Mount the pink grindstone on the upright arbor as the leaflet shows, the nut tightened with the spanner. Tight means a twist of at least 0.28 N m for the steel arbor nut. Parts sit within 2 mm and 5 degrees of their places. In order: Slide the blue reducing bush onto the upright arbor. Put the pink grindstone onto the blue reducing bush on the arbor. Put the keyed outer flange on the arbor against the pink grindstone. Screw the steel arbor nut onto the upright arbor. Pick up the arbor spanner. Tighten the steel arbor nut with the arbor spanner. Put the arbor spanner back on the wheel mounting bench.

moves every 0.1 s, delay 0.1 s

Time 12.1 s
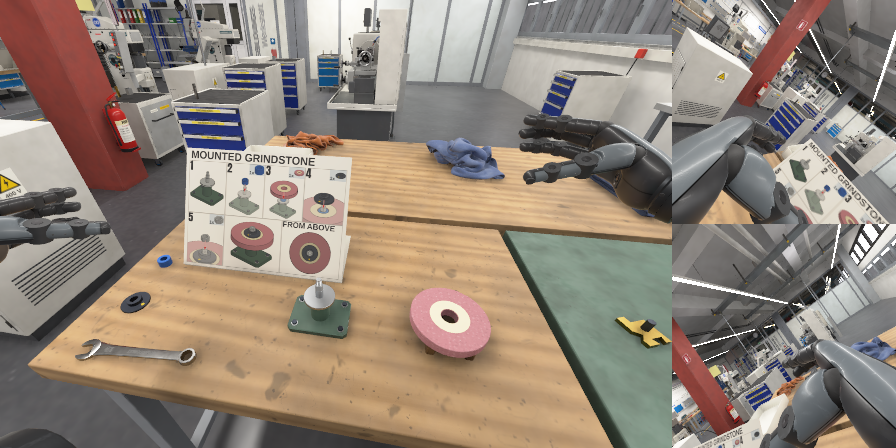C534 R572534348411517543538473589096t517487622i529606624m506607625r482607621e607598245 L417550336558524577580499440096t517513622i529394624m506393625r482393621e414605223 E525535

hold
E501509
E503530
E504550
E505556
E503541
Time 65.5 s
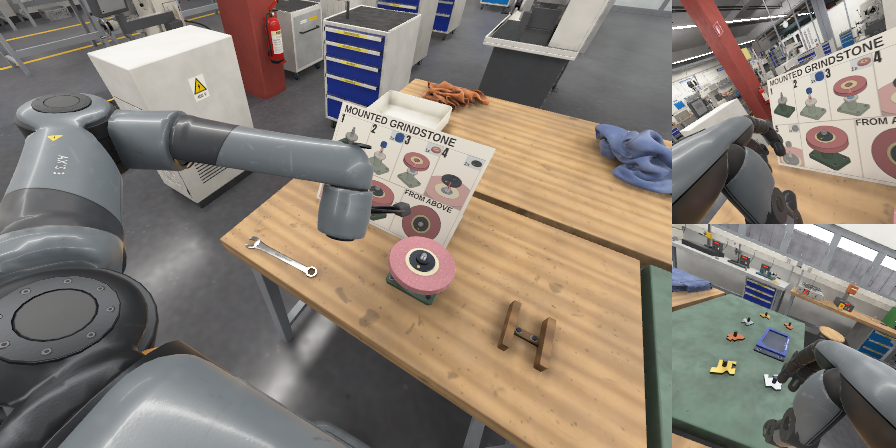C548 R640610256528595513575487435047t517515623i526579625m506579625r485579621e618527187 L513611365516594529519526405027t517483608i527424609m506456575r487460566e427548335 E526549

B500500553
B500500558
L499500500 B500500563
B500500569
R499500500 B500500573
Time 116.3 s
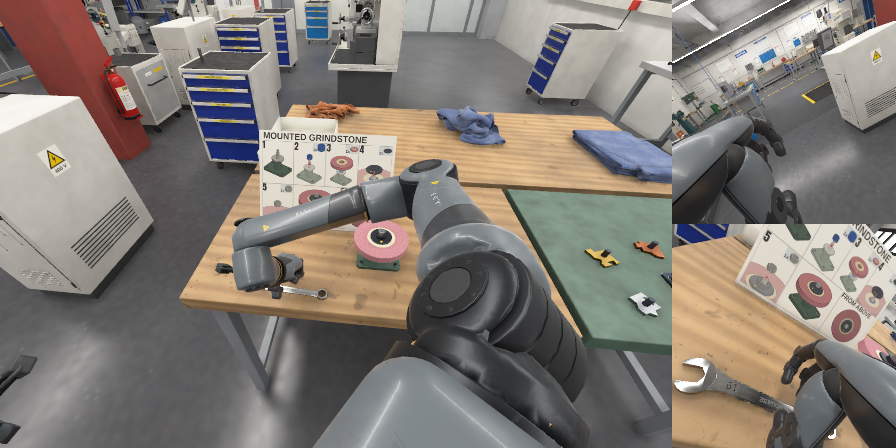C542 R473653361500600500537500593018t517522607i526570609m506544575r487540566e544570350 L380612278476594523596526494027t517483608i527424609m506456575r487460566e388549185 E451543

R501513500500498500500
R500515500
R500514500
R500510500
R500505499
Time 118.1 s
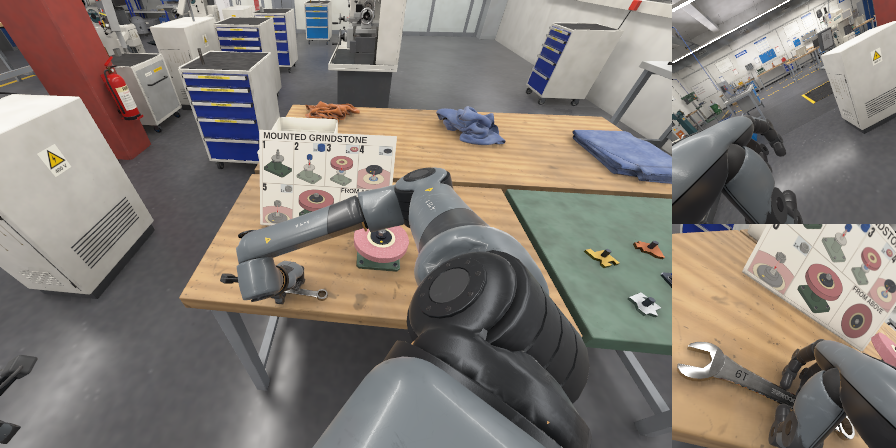C542 R473661361500600500535500594007t518529607i525561608m506544575r487540566e543574350 L380612278476594523596526494027t517483608i527424609m506456575r487460566e388549185 E451543

Rt500499500i500500501
Rt500504498i499494498m500500499r500500499
Rt501509496i499488495m500500497r500500497
Rt502514495i499486493
R500496500i499488494m500500497r500500497
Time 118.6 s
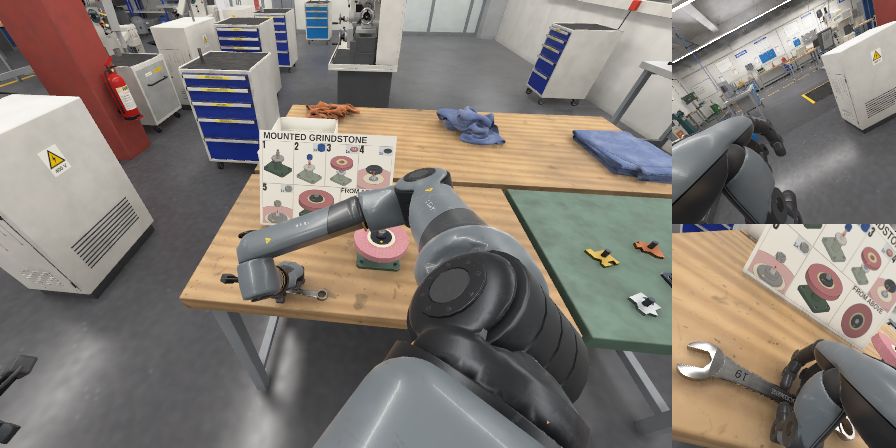C542 R473661361500600500535500594004t517531606i525559608m506544573r487540565e543574349 L380612278476594523596526494027t517483608i527424609m506456575r487460566e388549185 E451543

R500492500t502514495i499488494m500500497r500500497
R500490500t502511495i499490495m500500497r500500497
R500489500t502507496i499493496m500500497r500500497
R500492500t502504498i499495498m500500497r500501498
Rt502501499i500498499m500500499
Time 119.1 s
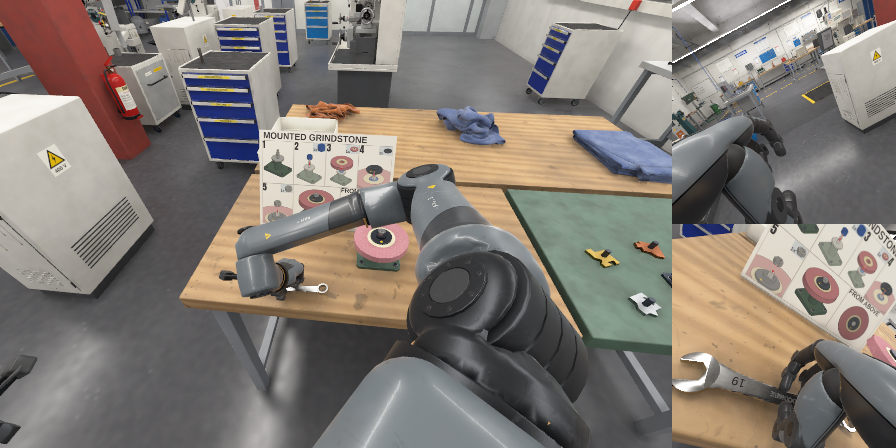C542 R473657361500600500535500594003t516532607i525559608m506544569r487540561e544572350 L380612278476594523596526494027t517483608i527424609m506456575r487460566e388549184 E451543

Rm500500501r500501501
Rm500500502r500500502
R501499500t502505499i500496499m500500502r500500503
R506495501t502506498
R512489502500501501500i500495498r500500501
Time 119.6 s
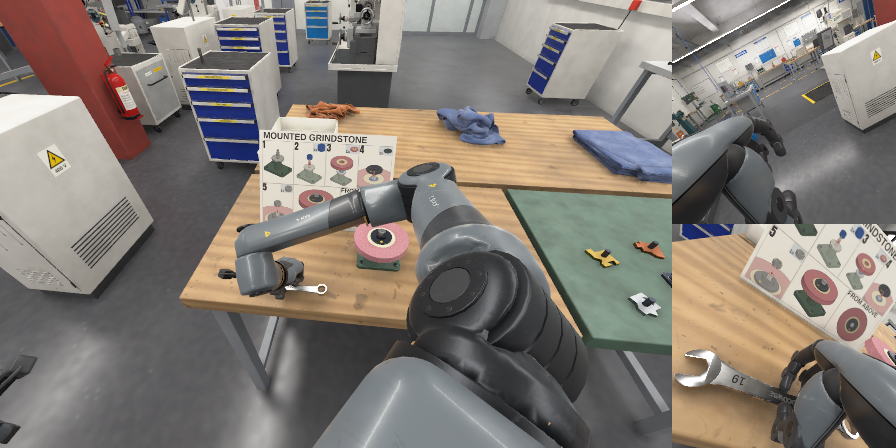C542 R473656361500600500535500594004t517531608i525559609m506544569r487541562e545571350 L380612278476594523596526494027t517483608i527424609m506456575r487460566e388549184 E451543

R522482503500503501500
R531477504500504501500
R539473505499505501500
R544471506499506502500
R546472506499505502500
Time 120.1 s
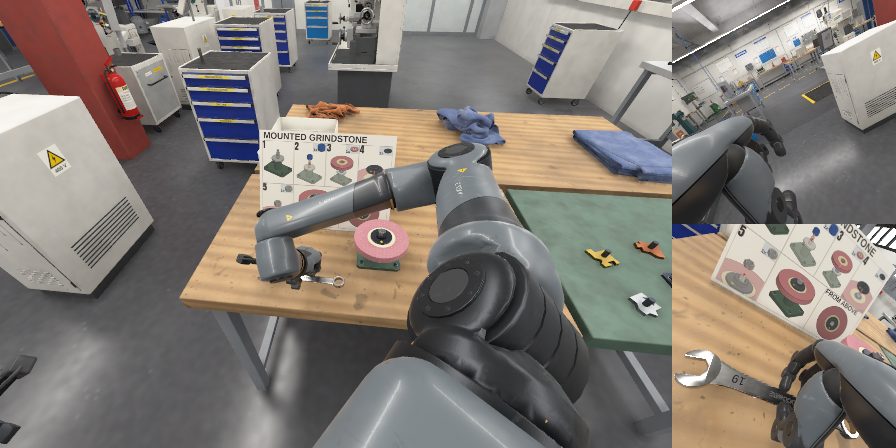C542 R488645363498600499541502591004t517531608i525559609m506544570r487541562e561556348 L380612278476594523596526494027t517483608i527424609m506456575r487460566e388549184 E451543

R546474506499505501500
R547475507500506501500
R547476507500506501500
R548479507499505501500
R549481507499505502500
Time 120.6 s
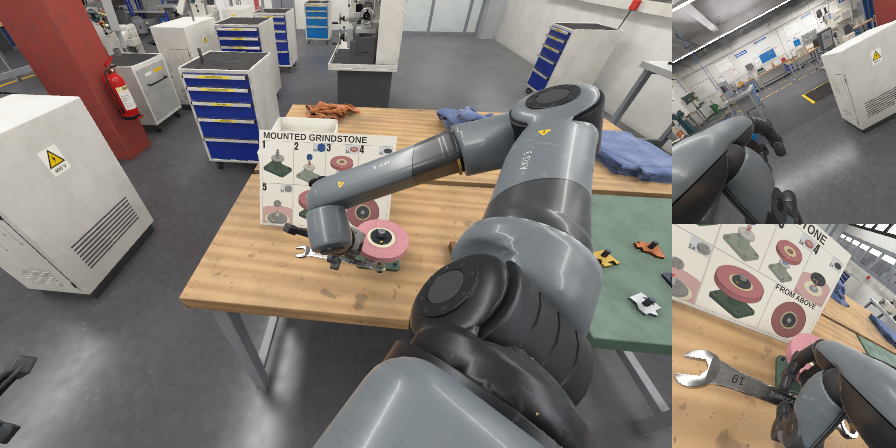C542 R513632366494600499550503587004t517531608i525559609m506544570r487541562e578531334 L380612278476594523596526494027t517483608i527424609m506456575r487460566e388549184 E451543

R551483507499505502500
R551485507499505501500
R552490507499506501500
R553494508500506502500
R553499508500505502500e502481475
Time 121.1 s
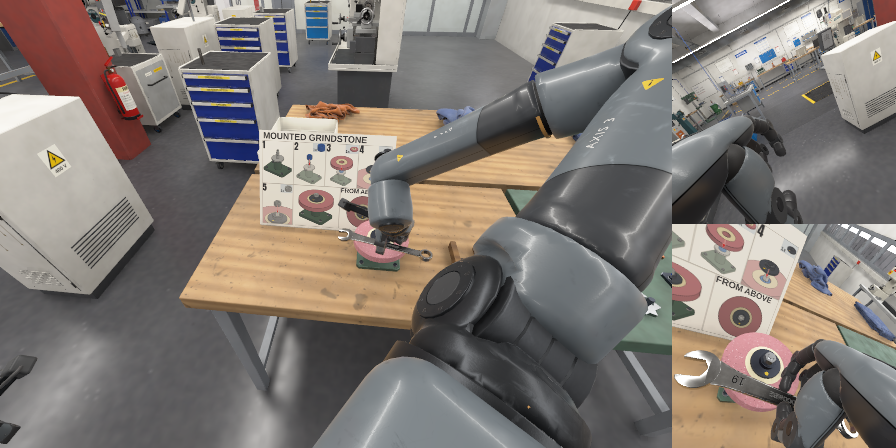C542 R541625370491600499558506581004t517531608i525559609m506544570r487541562e582510315 L380612278476594523596526494027t517483608i527424609m506456575r487460566e388549185 E451543

R551504508500505501500e501489484
R547510507500505501500e500496494
R541514506500505501500e499501501
R529514504500504501500
R518511502
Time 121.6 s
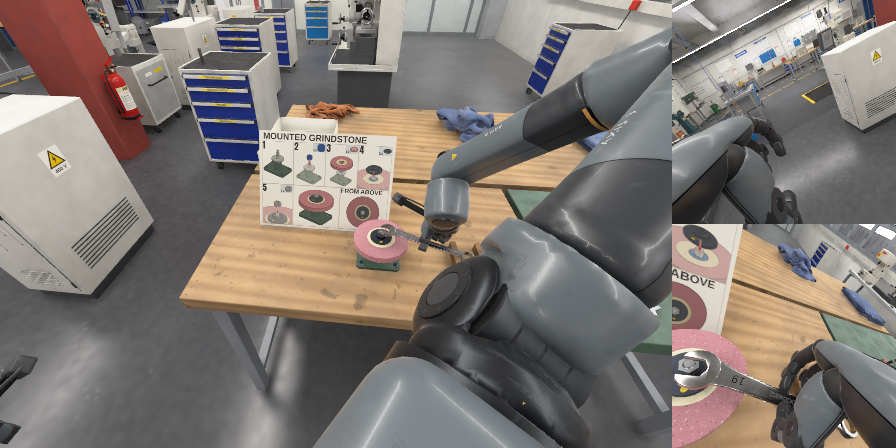C542 R564629373488599499565508576004t517531608i525559609m506544570r487541562e582507311 L380612278476594523596526494027t517483608i527424609m506456575r487460566e388550185 E451543

R508505501500501500500
R502500500
hold
hold
hold
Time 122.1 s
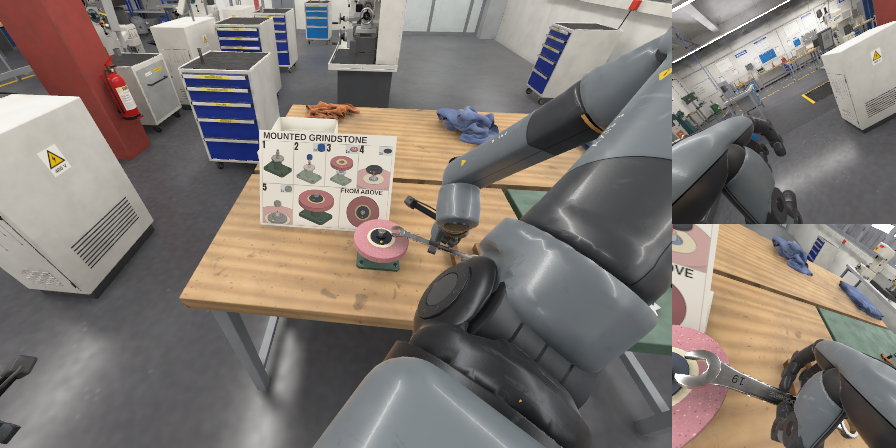C542 R569632373488599499566509574004t517531608i525559609m506544570r487541562e582508312 L380612278476594523596526494027t517483608i527424609m506456575r487460566e388549185 E451543

hold
R499501500
R498502501500498501500
R498503502500497502500
R498504502500497502500
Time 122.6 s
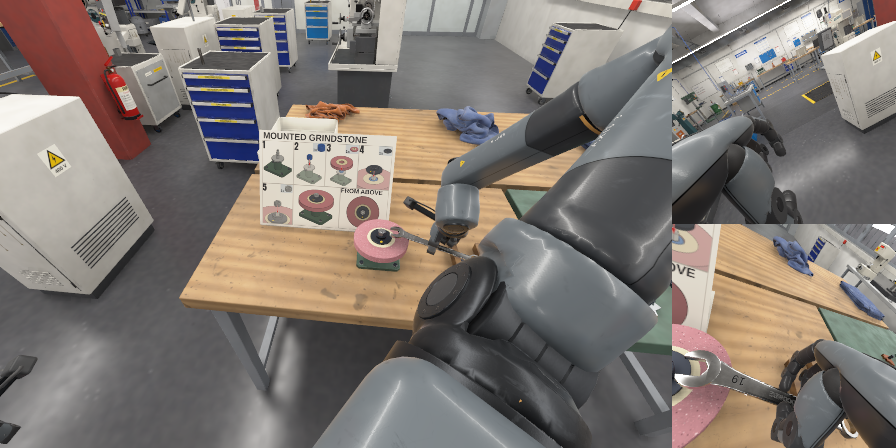C542 R568632374487599499565509575004t517531608i525559609m506544570r487541562e582509313 L380612278476594523596526494027t517483608i527424609m506456575r487460566e388549184 E451543

R497503502500498501500
R496501502
R495499502
R494499502
R495499501
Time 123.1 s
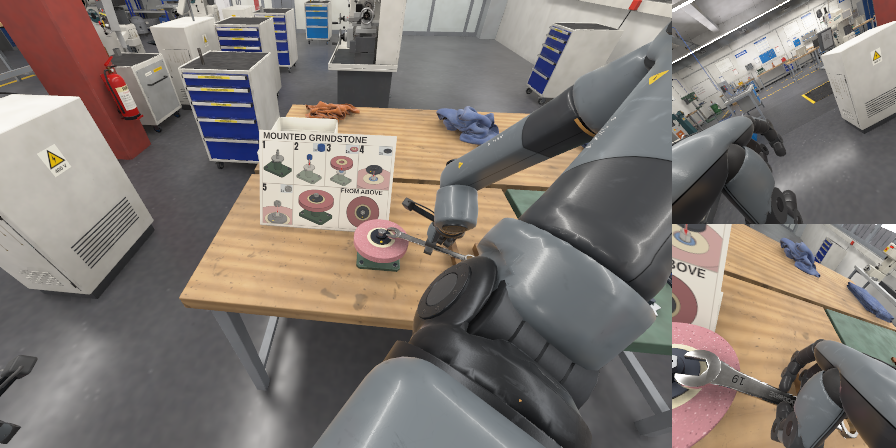C542 R566634375485599499563510577004t517531608i525559609m506544570r487541562e582510314 L380612278476594523596526494027t517483608i527424609m506456575r487460566e388549184 E451543

R496499499
R497499497
R498499496500501500500
R497499496500503500500
R497500496500504500500
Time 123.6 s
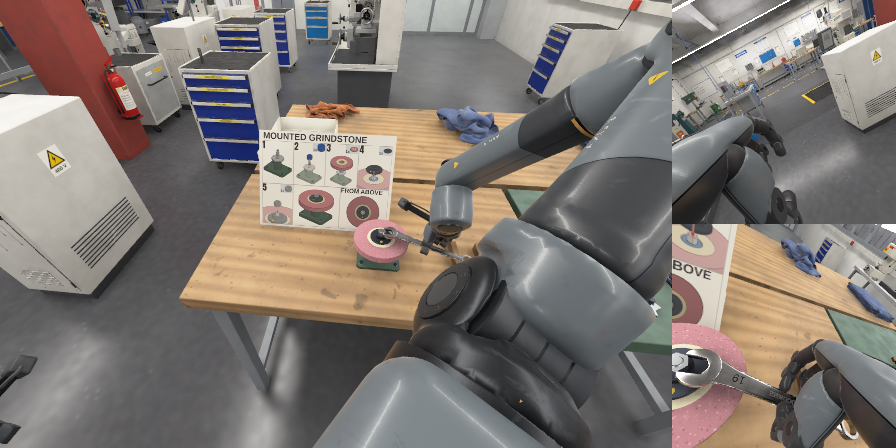C542 R564633374485599499564510576004t517531608i525559609m506544570r487541562e582510314 L380612278476594523596526494027t517483608i527424609m506456575r487460566e388549184 E451543

R496500495500505500500
R495499495500505500500
R495499496500505500500
R494499497500505500500
R493499497500504501500
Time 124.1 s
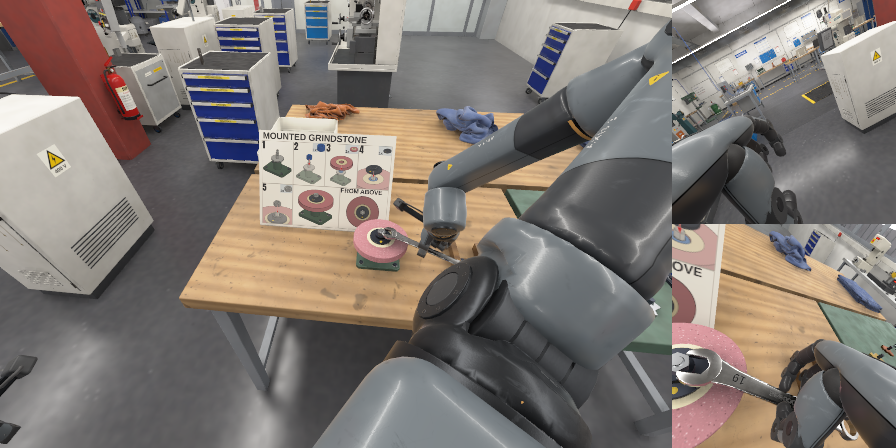C542 R563634372486599500570510571004t517531608i525559609m506544570r487541562e582511315 L380612278476594523596526494027t517483608i527424609m506456575r487460566e388549185 E451543

R492499499500503501500
R491500501500503500500
R490500501500502500500
R490499502500502500500
R492499502500502500500
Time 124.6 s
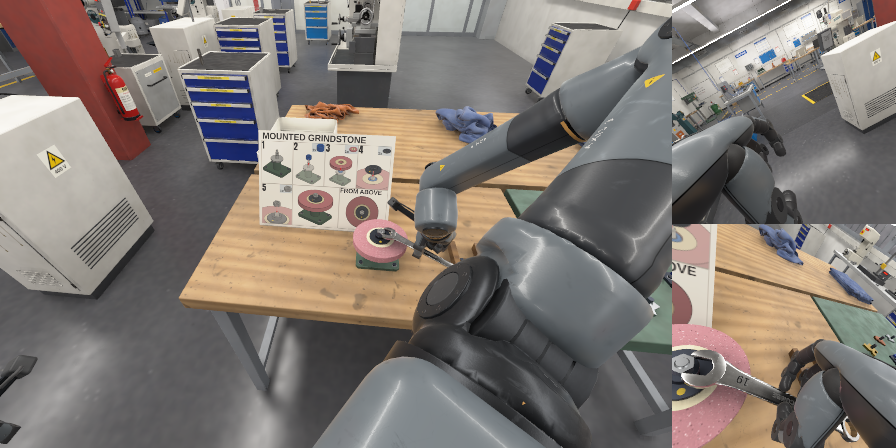C542 R560634371485599501575510566004t517531608i525560610m506544570r487541562e582512316 L380612278476594523596526494027t517483608i527424609m506456575r487460566e387550185 E451543

R494500499500504500500t500503499i500496499
R496500496500505500500t500502500i500497500
R498500495500505500500t499500502i500500502m500500505r500499504
R500500497500503500500t499502502i500498502
Rt499503501 L500500501
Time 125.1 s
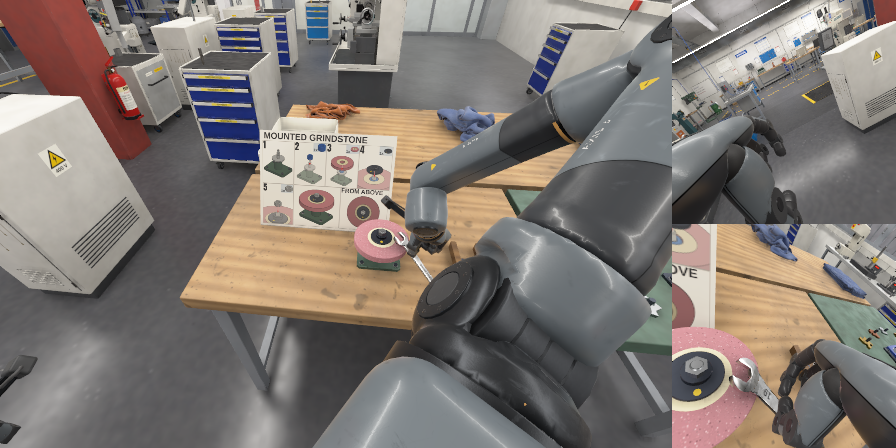C542 R557633370485599502579510560000t518537606i524552607m506544571r487541563e582513318 L380612278476594523596526494027t517483608i527424609m506456575r487460566e388549185 E451543

Rt500504500
Rt500504500 L500500500
R500500500t501505497i500494496m500500499r500500499
Rt501506496i499492495m500500497r500500497
R503500499501500502500t501504497i500494496
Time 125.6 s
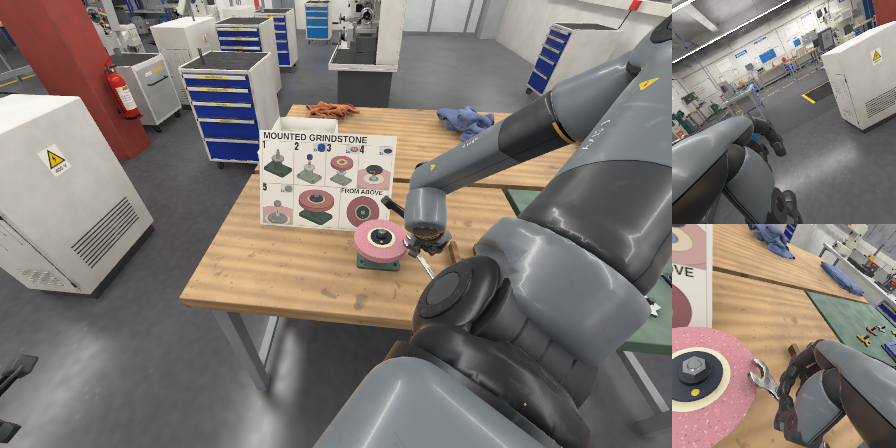C542 R557633370486599502580510559000t517540607i524551609m506544574r487540566e582513317 L380612278476594523596526494027t517483608i527424609m506456575r487460566e388550185 E451543

R508502496502500505500t501499499i500501499m500500499r500500499
R514503491503500508500t500492501i501510501m500500502r500500502
R520504488505500512500t500490501i501513501m500500503r500500503
R524504487506501514500i501510501
R526504486505501515500
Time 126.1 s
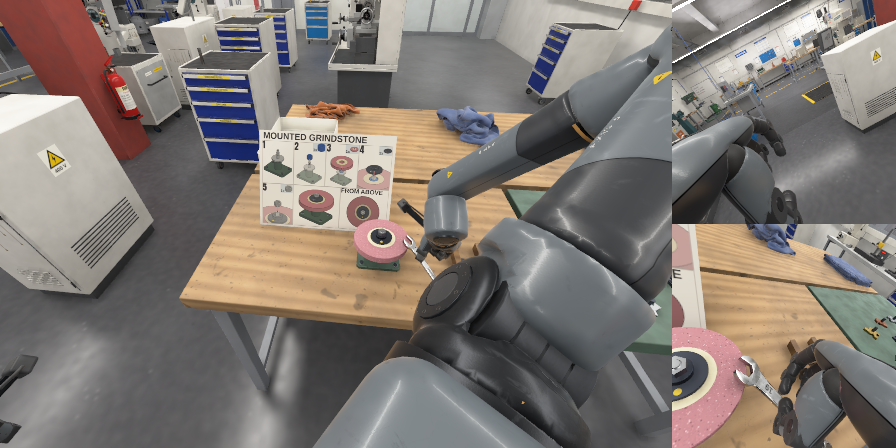C542 R563635367472595509578518560003t517533607i525560609m506544574r487540566e583508311 L380612278476594523596526494027t517483608i527424609m506456575r487460566e388550185 E451543

R523504487505500514500t500499500i500501500
R518504489504500511500
R512503492502500507500
R506501496501500503500
hold
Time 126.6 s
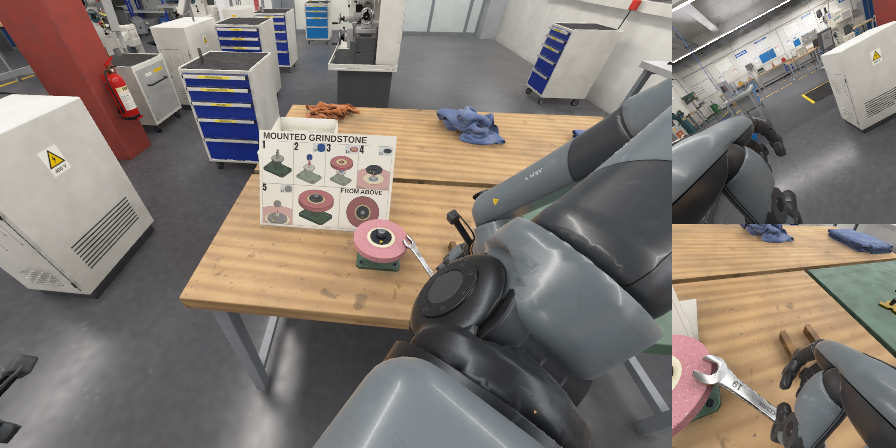C542 R572637361453587515573529561006t517530607i525562609m506544575r487540567e586508304 L380612278476594523596526494027t517483608i527424609m506456575r487460566e388550185 E451543

hold
hold
hold
hold
Rt500498503i500503505m500500503
Rt500487512i501516514m500503520
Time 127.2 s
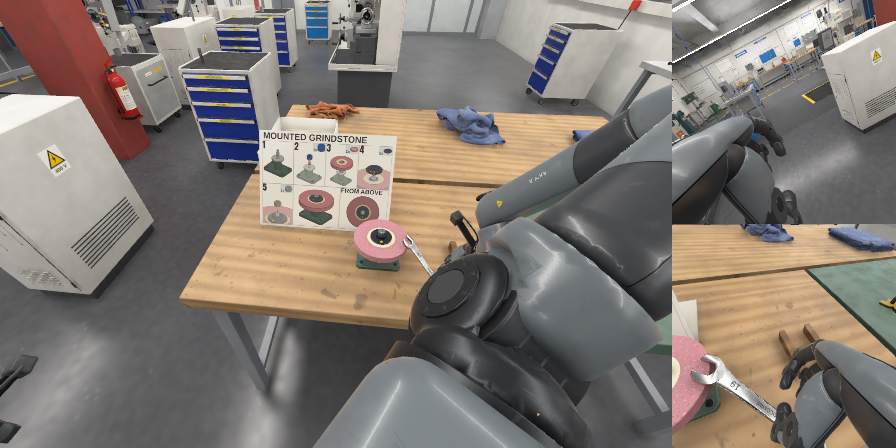C542 R572636361453587515573529562007t517530608i525563610m506544575r487540567e587508304 L380612278476594523596526494027t517483608i527424609m506456575r487460566e388550185 E451543

Rt500474516i503532516m500524541
Rt500464511i503537508m500547543
Rt501472504i502524501m500558528
Rt501483499i501510498m500536509
Rt500492499i500504499m500521501
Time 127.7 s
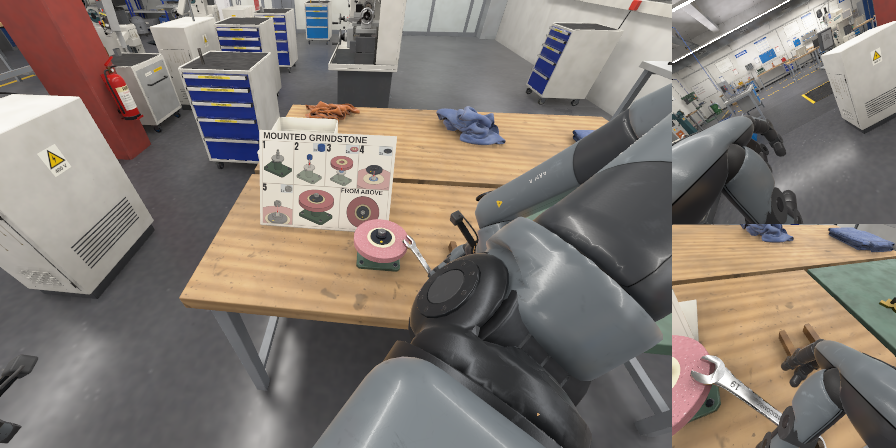C542 R572637361453587515573529562090t517492623i529603624m506595625r487540567e587508304 L380612278476594523596526494027t517483608i527424609m506456575r487460566e388550185 E451543

hold
hold
hold
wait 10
R498503501t500512502i499495501m500494499
R496506501t500518502i499489501m500489499
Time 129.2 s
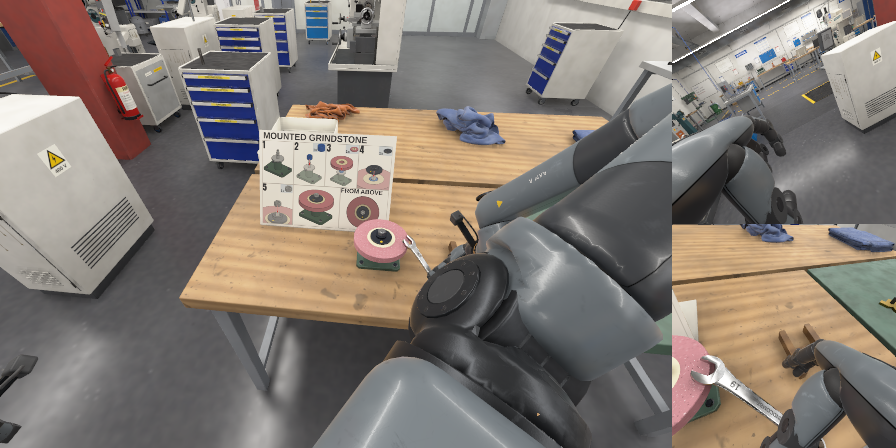C542 R572637361453587515573529562096t517490622i529605624m506606625r487540567e587509304 L380612278476594523596526494027t517483608i527424609m506456575r487460566e388550185 E451543

R496508501t500517502i499489501m500489500
R496508502t500513500i499488500m500488500
R496508502t500512500i499488500m500488500
R496507501t500514500i499489500m500488500
R496507500t500508500i499489500m500488500
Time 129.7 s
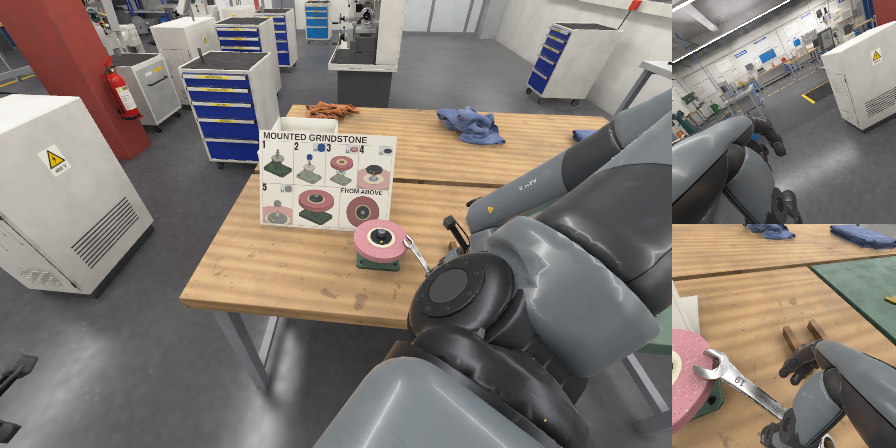C542 R570641362453587515573529562059t517512624i527586625m506588624r487540567e588512307 L380612278476594523596526494027t517483608i527424609m506456575r487460566e388550185 E451543

R495507501t500504500i499488500m500488500
R496508501t500502500i500495500m500493500
R495508501t500502500i500495500m500495500
R495507502t500503500m500497500
R496507501t500502499i500496499
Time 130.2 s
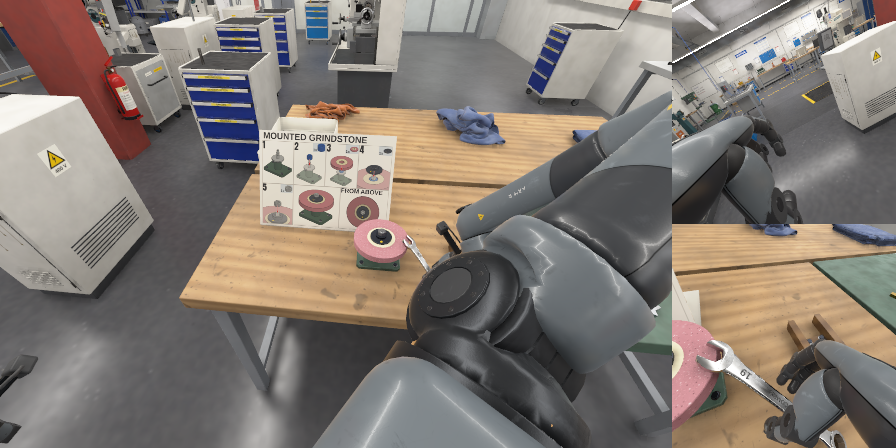C542 R567645363453587515573529562038t517519624i526574625m506574625r487540567e589517311 L380612278476594523596526494027t517483608i527424609m506456575r487460566e388550185 E451543

Rt500510498i499494499m500495499r500500498
Rt500501500i500499500m500499500r500500501
Ri500502500r500500501
R500500500r500500501
Rt500499500i500501500
R500499500t500504499i500497500m500498499r500500499
Rt500503500i500499500m500498500r500500499
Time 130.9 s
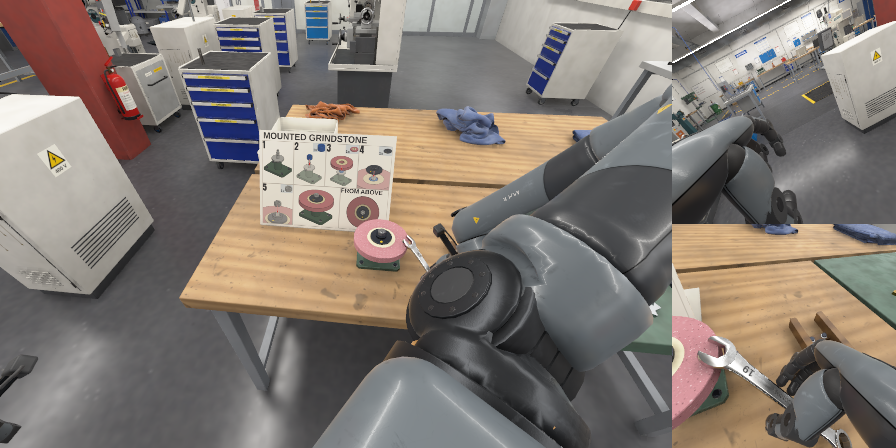C542 R567646363453587515573529562034t517522624i526573624m506572624r487540567e590518312 L380612278476594523596526494027t517483608i527424609m506456575r487460566e388550185 E451543

R501499500t500504500i500496500m500496500r500500501
Rt500503501i500496501m500496501r500500501
Rt500503500i500496500m500496500
Rt500504500i500495500m500495500
Rt500504500i499494500m500495500
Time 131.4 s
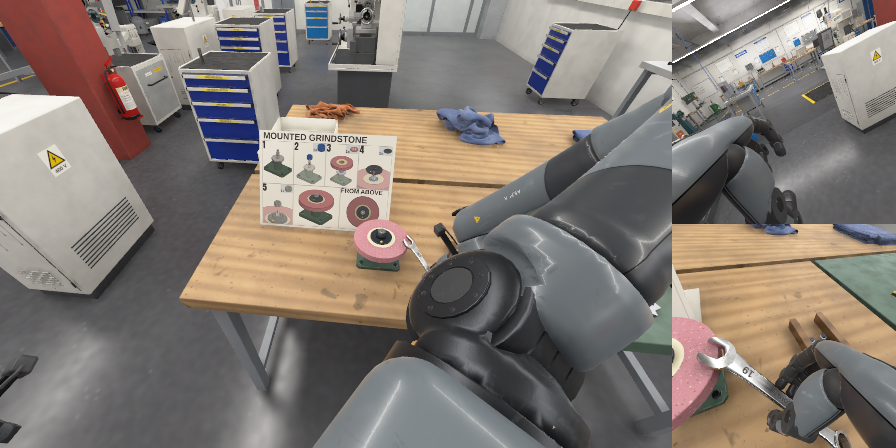C542 R567646363453587515573529562023t517527624i525567625m506567625r487540567e589517311 L380612278476594523596526494027t517483608i527424609m506456575r487460566e388550185 E451543

Rt500504500m500495500
Rt500504500i499495500m500495500
Rt500501500i500498500m500499500
Rt500506498i500496499m500498499r500500499
Rt501513496i500494497m500495497r500500497
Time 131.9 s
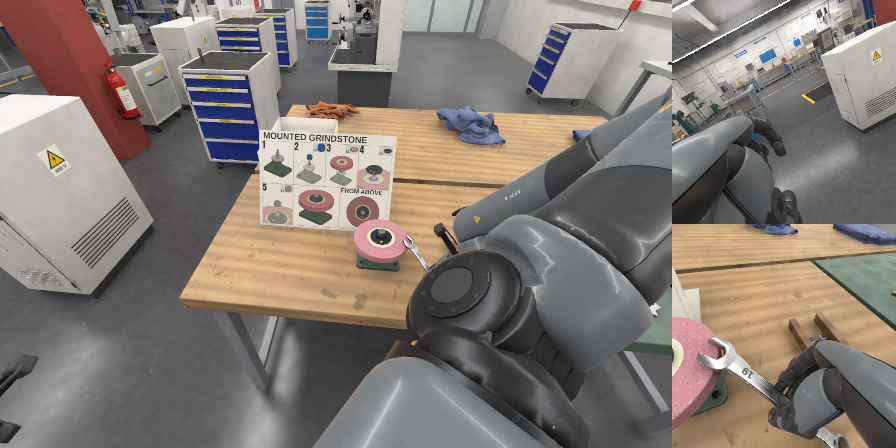C542 R567646363453587515573529562016t517530624i525562625m506562625r487540567e589517311 L380612278476594523596526494027t517483608i527424609m506456575r487460566e388550185 E451543

Rt501516495i499492497m500493497
Rr500500497
Ri500494499m500496499r500500497
Rt501504499i500494499m500497499r500500497
Rm500497499r500500497
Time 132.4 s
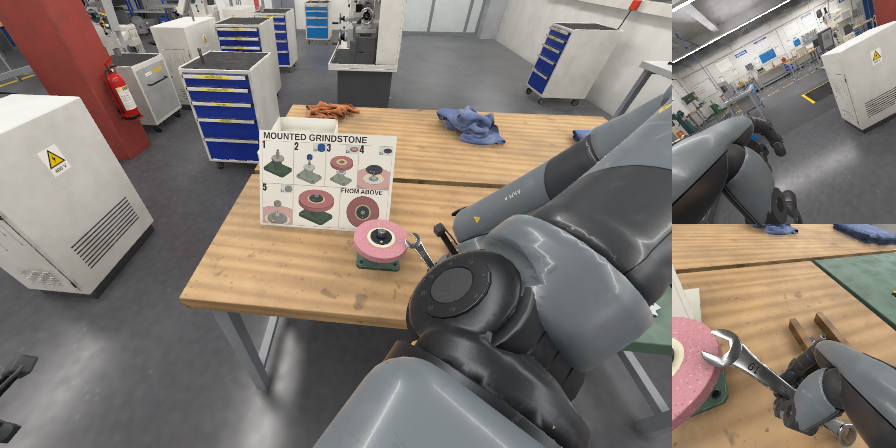C542 R567646363453587515573529562000t517542620i524556623m506556622r487540563e589517311 L380612278476594523596526494027t517483608i527424609m506456575r487460566e388550185 E451543

Rt501504499m500497499r500500497
Ri500497499
R499499499t500501500i500499500m500499500r500500501
R498499498501499500500t500499500i500501500m500501500r500500502
R498499498t500498500i500502500m500503500
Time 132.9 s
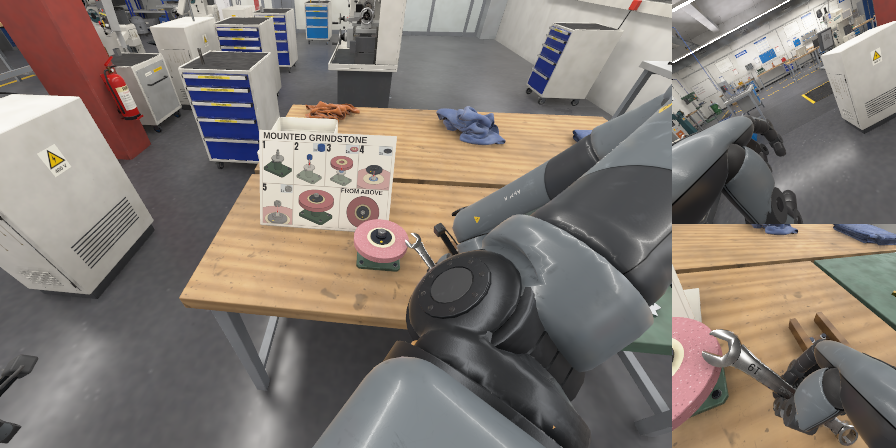C542 R566646363453587515573529562000t517541621i524554623m506554622r487540560e590517311 L380612278476594523596526494027t517483608i527424609m506456575r487460566e388550185 E451543

R498498498501499499500
R499499498501499499500
R499499499501498500500
R500497499
R502494499500499500500
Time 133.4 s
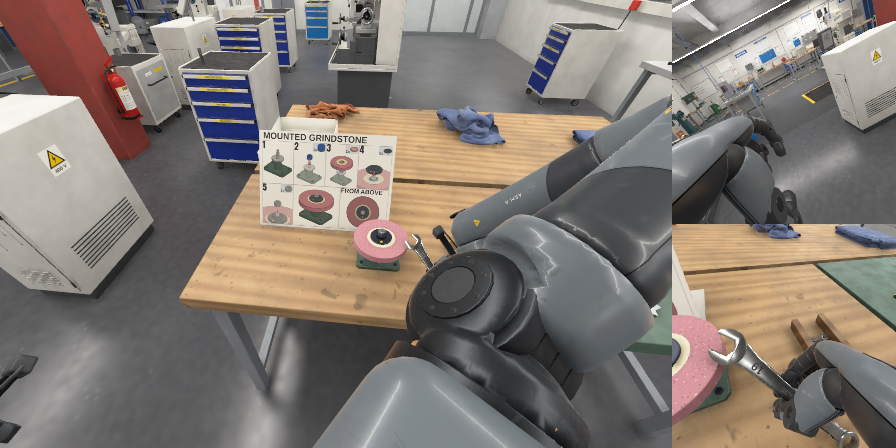C542 R566646362453587516572527564001t517540621i524557623m506557622r487540561e590517310 L380612278476594523596526494027t517483608i527424609m506456575r487460566e388550185 E451543

R503494498501499499500
R503494498501498499500m500499500
R503493499
R503493499501499500500t500502499
R502496499i500499499
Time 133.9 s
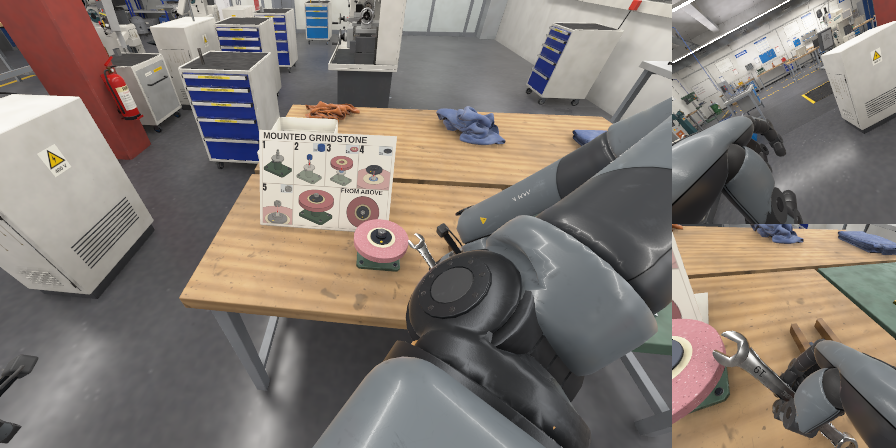C542 R567642361454587515571526566002t517539621i524557623m506558623r487540561e590515306 L380612278476594523596526494027t517483608i527424609m506456575r487460566e388550185 E451543

Rm500498499
Rt501502499
hold
Ri500498500
Rm500498499
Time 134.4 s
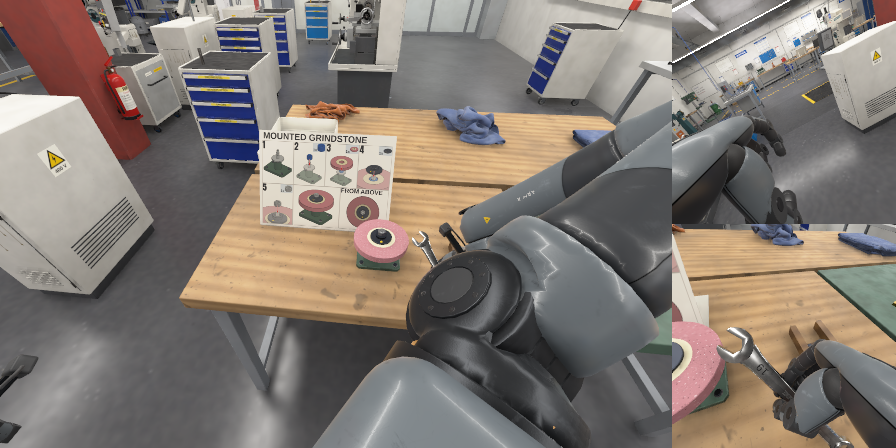C542 R568642361453587516570525566001t517539621i524557623m506557623r487540561e590514306 L380612278476594523596526494027t517483608i527424609m506456575r487460566e388550185 E451543

Rt500502500
hold
Rm500498499
Rt501503499
hold
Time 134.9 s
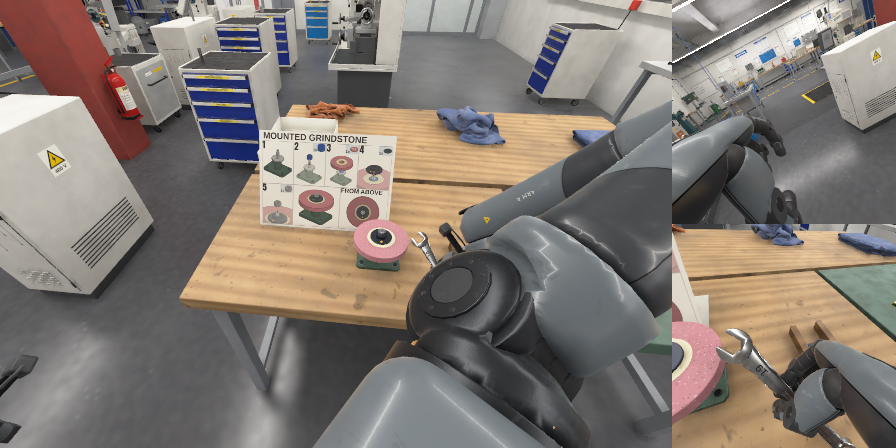C542 R568642361454587516570525566001t517539621i524556623m506557622r487540561e590514306 L380612278476594523596526494027t517483608i527424609m506456575r487460566e388550185 E451543

hold
R501500501499502499500
R502501503498504498500t500503499
R502503505497506496500
R502506506496508493500m500498498
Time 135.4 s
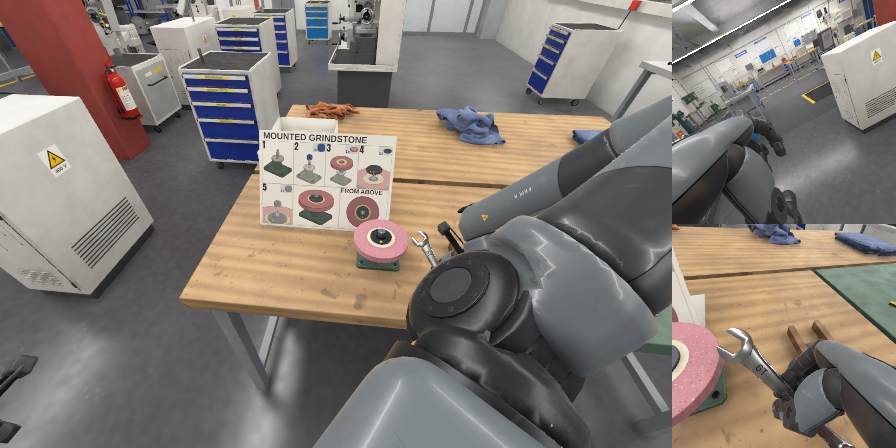C542 R568642362455588516572525564001t518540621i524556623m506557622r487540561e589514308 L380612278476594523596526494027t517483608i527424609m506456575r487460566e388550185 E451543

R501509507494509490500
R500510508493509489500
R501511509493508488500
R501512509492507487500t501504498
R500512509492507487500m500499500
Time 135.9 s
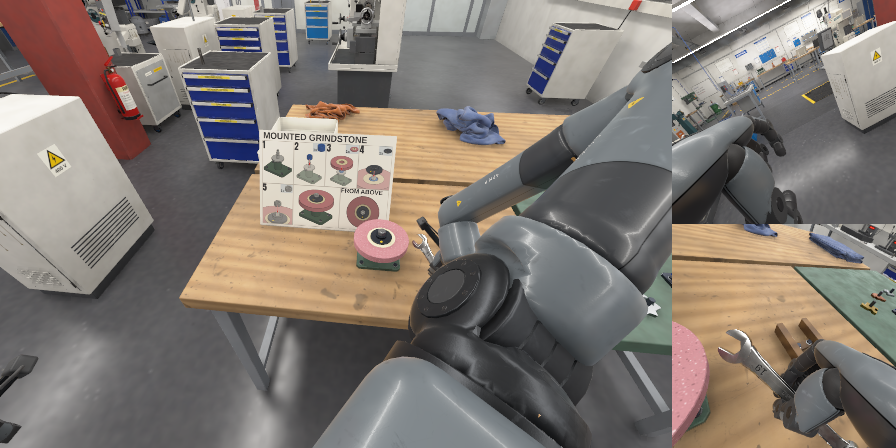C542 R570648366476597510586516548000t517540621i524556623m506556621r487540561e585521321 L380612278476594523596526494027t517483608i527424609m506456575r487460566e388550185 E451543

R500511509492507488500
R501510509493506489500i500498499
R501509508494504490500t500503499
R501508506496503492500
R500507505497503494500
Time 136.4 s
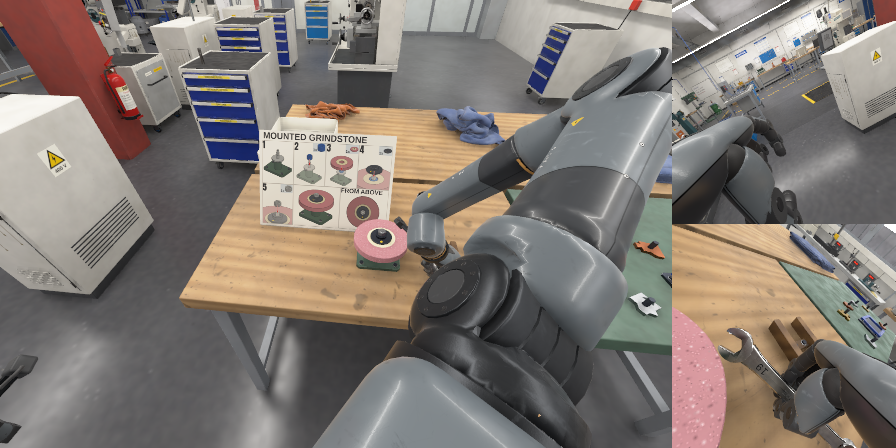C542 R571654370496600499592505538000t518540620i524556623m506557622r487540561e582529329 L380612278476594523596526494027t517483608i527424609m506456575r487460566e388550185 E451543

R500506503498502496500
R500504501
Rm500498500
hold
R500501500
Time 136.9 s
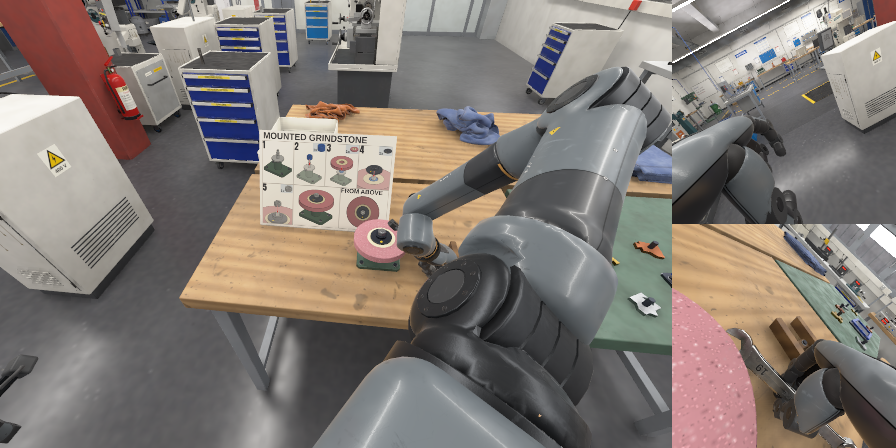C542 R572656371502600496594500535000t517540620i524556623m506557622r487540561e580533333 L380612278476594523596526494027t517483608i527424609m506456575r487460566e388550185 E451543

Ri500499500
Rt500501500i500501500m500501499
R500500499t500499500i500504500m500503499
Rt500498500m500504499
R500498498501502501500t500497501i500504501m500503500
R499497497i500503501m500502500
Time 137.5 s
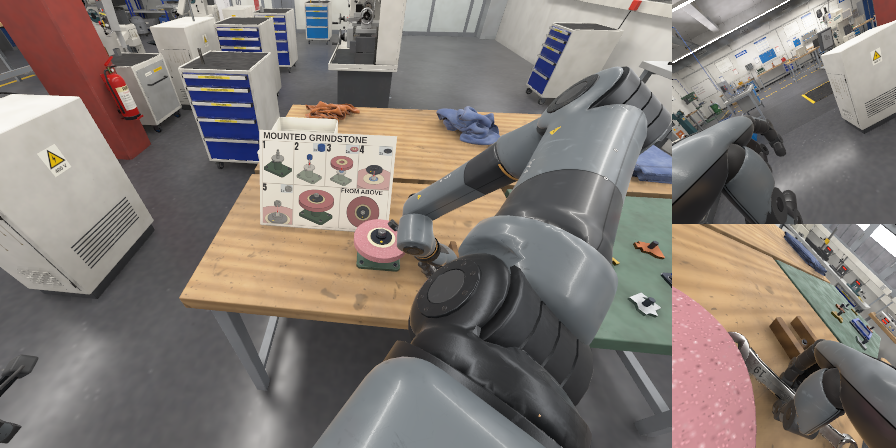C542 R572656371501600496594500534006t517538621i525560623m506561622r487540561e580533333 L380612278476594523596526494027t517483608i527424609m506456575r487460566e388550185 E451543

R499496495501502500500
R499495495501503500500
R498495495502503501500t500500499i500499500m500499500
R499495496502503501500
R500497497t500501499m500498500
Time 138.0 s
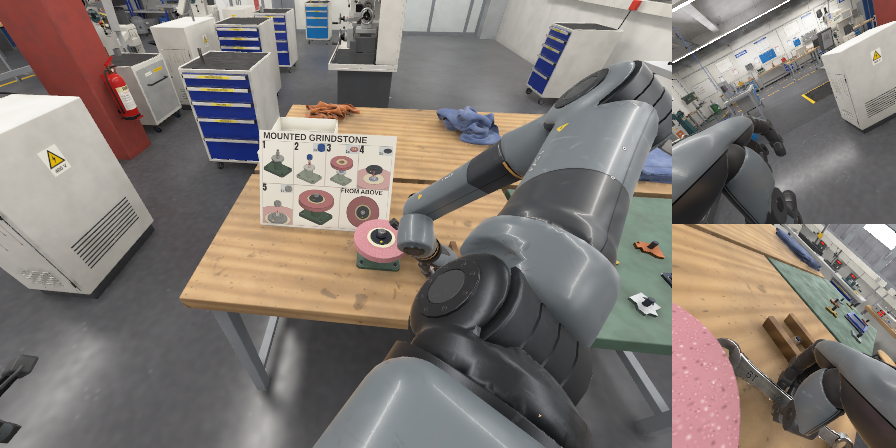C542 R571654369500600499596500529008t517536621i525561624m506562622r487540561e581531331 L380612278476594523596526494027t517483608i527424609m506456575r487460566e388550185 E451543

Rt500501500
Rm500499500
hold
hold
R498501499
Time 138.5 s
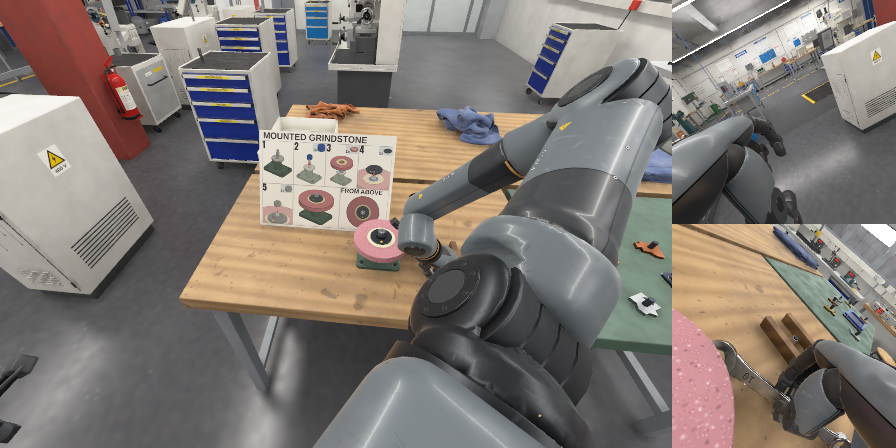C542 R571654368500600499596500529006t517537621i525560623m506561622r487540561e581531331 L380612278476594523596526494027t517483608i527424609m506456575r487460566e388550185 E451543

R497501498
R497501497
R497501498
R498501498
hold
